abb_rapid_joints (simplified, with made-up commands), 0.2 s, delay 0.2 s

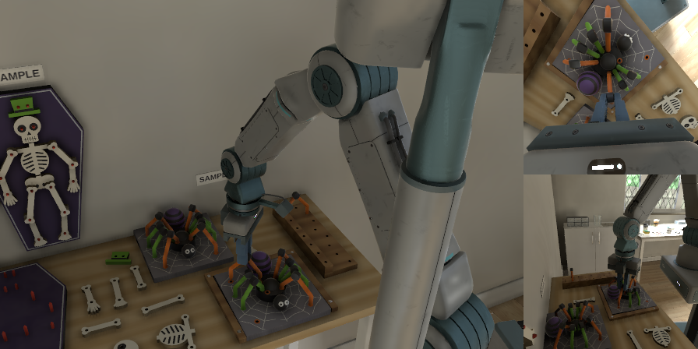R joints -33 27 -4 115 3 39 146, 453 220 96, -2 -1 -100, -87 49 1, 13. Torso joints 501. Base. Camera -430 365 846, 83 -17 -52, -18 -98 2
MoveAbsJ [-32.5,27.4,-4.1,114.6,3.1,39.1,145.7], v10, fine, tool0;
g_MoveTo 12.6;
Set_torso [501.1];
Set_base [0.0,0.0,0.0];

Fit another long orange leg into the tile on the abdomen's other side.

MoveAbsJ [-32.4,28.4,-4.0,114.4,3.4,38.7,145.4], v30, fine, tool0;
g_MoveTo 0.0;
Set_base [-0.2,0.0,0.0];
